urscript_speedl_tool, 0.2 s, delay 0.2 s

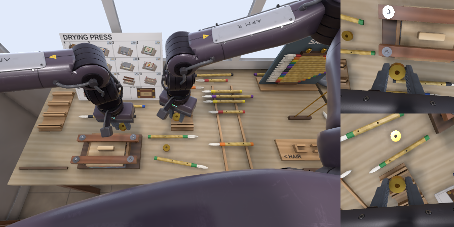R 23 529 301, -1 100 0, -90 -1 44, 29. L -169 530 262, 0 100 1, -100 0 1, 28. Base. Head -12 59. Camera 1456, 0 86 51, 100 0 0

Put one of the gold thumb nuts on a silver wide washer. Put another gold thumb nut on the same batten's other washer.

speedl(in_tool([0.001, 0.001, 0.000, 0.00, 0.00, 0.00]), a=5) # right
rq_move(255) # right
speedl(in_tool([0.000, 0.002, 0.000, 0.00, 0.00, 0.00]), a=5) # left
rq_move(254) # left
set_base([-0.010, 0.276, -0.21])
set_head([0.00, 0.00])
